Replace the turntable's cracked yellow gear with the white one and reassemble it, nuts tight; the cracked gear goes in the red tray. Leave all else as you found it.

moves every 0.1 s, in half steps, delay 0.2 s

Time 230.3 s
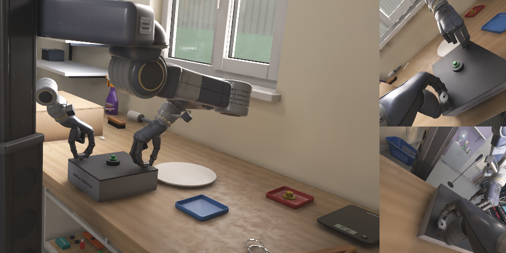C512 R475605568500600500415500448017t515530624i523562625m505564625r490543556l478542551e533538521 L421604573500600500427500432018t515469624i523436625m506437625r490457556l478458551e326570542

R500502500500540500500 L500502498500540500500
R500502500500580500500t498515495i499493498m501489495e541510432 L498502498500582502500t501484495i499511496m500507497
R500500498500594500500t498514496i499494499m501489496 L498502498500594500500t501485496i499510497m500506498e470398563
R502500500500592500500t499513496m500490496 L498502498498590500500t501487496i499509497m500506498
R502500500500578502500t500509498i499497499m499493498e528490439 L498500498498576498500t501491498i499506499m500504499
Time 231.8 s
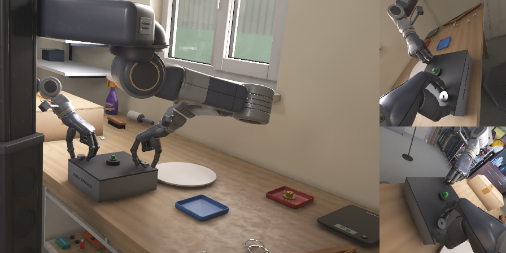C512 R475605568499600501404499529039t514520624i523575625m506575625r490541559l478540553e543538501 L421605573500600500400500510040t515480625i524424625m506425625r490458559l479460554e321549557

Rr500500502l501500502 Lr500500502
Rr500500502 Lr500500502
Rl500500502 Lr500500502l500500502
Lr500500502
Rl500500502
Ll501501501
hold
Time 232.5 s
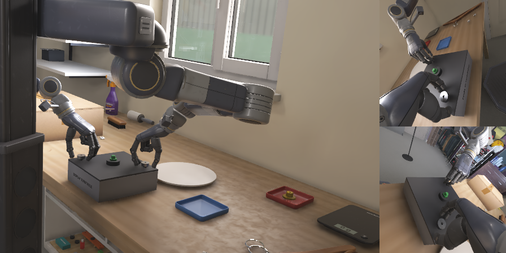C512 R475605568499600501404499529042t514518624i524575625m506575625r490540566l478539559e543538501 L421605573500600500400500509042t515481625i524424625m506424625r490459566l478460559e321549557

hold
R498498500498500498500 L518498499
R498496500498502498500 L534498499
L536498511
L533498523
L535498515t500494499
R498500498 L536498497t501492499
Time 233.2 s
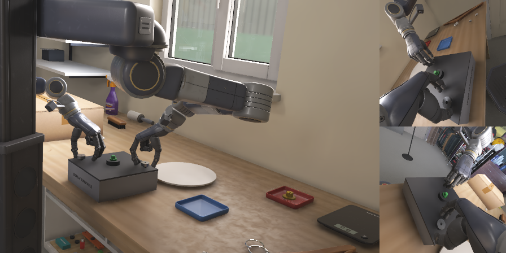C512 R475604568500600500404500530042t514518624i524575625m506575625r490540566l478540559e543537502 L426605574500600500400500509048t515487625i524424625m506424625r490459566l479461560e326550561

R486500499 L527498477t502494499
R470500501 L513498463
R462500491 L492500460t501500500
R463498481t501501500 L475500465
R460498488t502506500e493492522 L465502481t501504501e471492477
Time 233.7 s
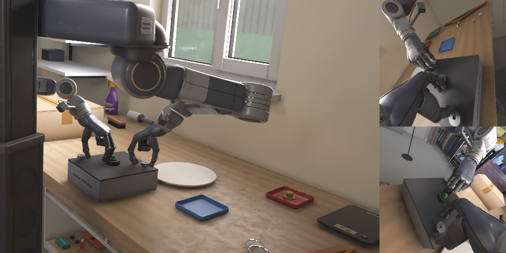C512 R472605569500600500404500530042t514517624i524575625m506575625r490540566l478540559e543537504 L434604572500600500400500509039t515479624i524425625m506425625r490459566l479461560e331551566

R460500504t502509500 L462502501t501506501
R473500525t500509500 L469500521t499506501
R493500538t499506500 L483502537t497507501
R515500537t498501500 L502502544t495507501
R529500527t498498500 L522500541t492503500
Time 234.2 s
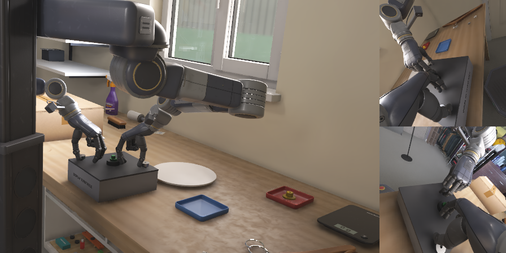C512 R463605569500600500404500530040t517519625i524575625m506575625r490540566l478540559e540537509 L427604569500600500400500509039t519479624i524425625m506425625r490459566l479461560e325550560

R538500507t498496500 L537498521t492496499
R538500490t498494500e511496480 L540498500t495493499
R527500469t500492500 L529498477t498494500
R508500456t502492501 L513498465t501495500e506498506
R484500455t504495501 L492498460t503497500
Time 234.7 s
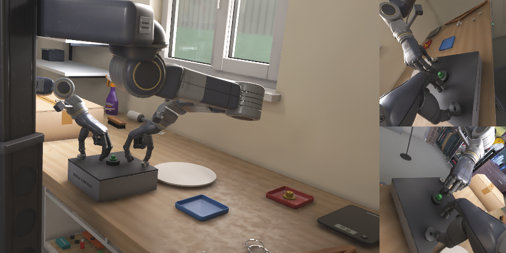C512 R469605575500600500404500530036t513524624i524575625m506575625r490540566l478540559e540538509 L432605576500600499400500509046t512486624i524425625m506425625r490459566l479461560e331550565

R467498465t506499501 L475500463t505499500
R459498484t506504500 L465502479t506503501
R458500504t504507500 L460502500t505506501
R473500523t501507499 L467502521t503507501
R493500536t499506499e485498531 L481502537t499508501
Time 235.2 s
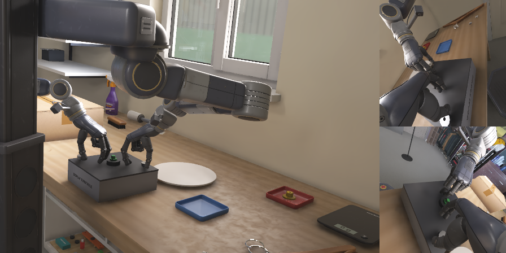C512 R466605567500600500404500530048t516512625i524575625m506575625r490540566l478540559e542537506 L430604568500600500400500509036t515476624i524425625m506425625r490459566l479461560e327550563

R515500535t497504499e491500518 L502502544t496507500
R531500529t495502500 L520502541t492505500
R539500514t494498501 L535500523t490497499
R540502494t494494501 L540498504t492492499e527498525
R529502487t496492501 L526496495t496490499e519496517
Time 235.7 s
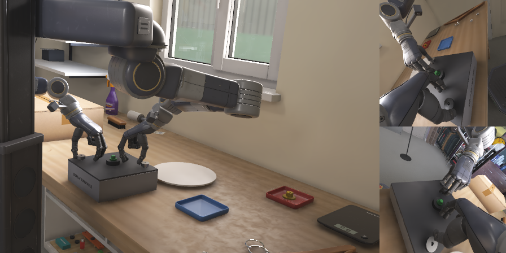C512 R465605574500600500405500530035t519525623i524575625m506575625r490540566l478540559e539537511 L427605575500600500400500509052t520492625i524425625m506425625r490459566l479461560e327550563

Rt499491501 Lt500493500e506498506
Rt501495501 L500498498t502497501
Rt502499500 Lt503499501
L498500500
Rt503502500
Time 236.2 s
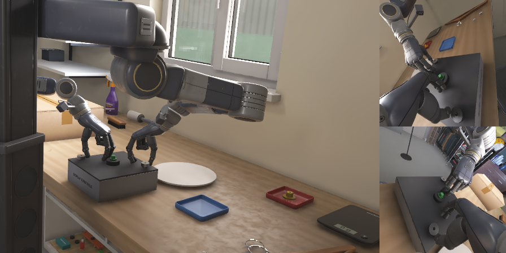C512 R471605574500600500404500530043t512517624i524575625m506575625r490540566l478540559e541538508 L433605576500600500400500509041t513481624i524425625m506425625r490459566l479461560e331549567

R500498488 L502500488
R501498470t502502500 L505500472502498500500
R492498460t503502500 L497500462
R474498461t506502500 L484500459
R461498472t507505500e496494512 L469500467498500500500t504504500
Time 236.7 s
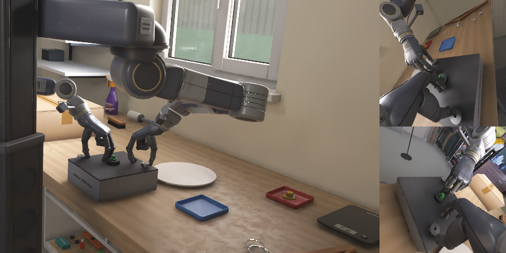C512 R471605572500600500404500530043t511517624i524575625m506575625r490540566l478540559e542538506 L434605574500600501400500509040t513480625i524425625m506425625r490459566l479461560e331550566

R456498494t506509499e489494528 L461502484t505507500
R465498517t502509499e485496535 L462502510t503509500
R483500531t498501500 L475502533t500509501
R505500536 L497500538
R523500531t497497500 L514500539t495503500
